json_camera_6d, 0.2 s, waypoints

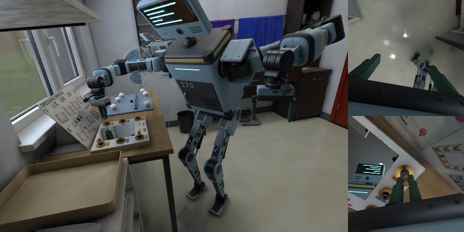R -421 3 1091, 8 92 39, -90 -10 42, 12. L 368 6 683, 10 92 39, -94 -4 34, 110. Base. Camera 474, -9 -92 -39
{"right": {"position": [-0.421, 0.003, 1.091], "rotation": [-0.422, 0.390, -0.818, -0.903, -0.099, 0.418], "gripper": 0.012}, "left": {"position": [0.368, 0.006, 0.683], "rotation": [-0.330, 0.400, -0.855, -0.939, -0.043, 0.342], "gripper": 0.110}, "base": [0.000, 0.000, 0.000]}

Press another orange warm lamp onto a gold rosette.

{"right": {"position": [-0.421, 0.002, 1.092], "rotation": [-0.422, 0.389, -0.819, -0.903, -0.099, 0.419], "gripper": 0.000}, "left": {"position": [0.368, 0.006, 0.683], "rotation": [-0.330, 0.400, -0.855, -0.939, -0.043, 0.342], "gripper": 0.110}, "base": [0.000, 0.000, 0.000]}
